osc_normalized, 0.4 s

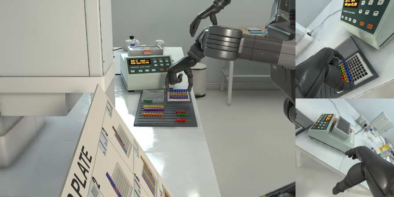R 344 -343 1060, 0 0 -100, 100 0 0, 96, tips 15 -12 123, 21 106 124, 4 106 125, -13 107 122, -28 104 102. L 479 -20 891, 0 0 -100, -100 1 0, 46, tips 15 -5 124, 15 -87 125, 6 -43 69, -10 -41 61, -21 -40 55. Base. Camera 538 1297 1280, 5 -95 -31, -100 -4 -1

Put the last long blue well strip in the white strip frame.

[0.001, 0.003, 0.001, 0.000, 0.000, 0.000, -1.00, 0.000, 0.000, 0.000, 0.000, 0.000, 0.000, 0.000, 0.000, 0.000, 0.000, 0.000, 0.000, 0.000, 0.000, 0.000, 0.004, -0.003, -0.002, 0.000, 0.000, 0.000, 0.36, -0.007, -0.004, 0.006, 0.000, 0.000, 0.000, 0.000, 0.000, 0.000, 0.000, 0.000, 0.000, 0.000, 0.000, 0.000, 0.000, 0.000, 0.000]
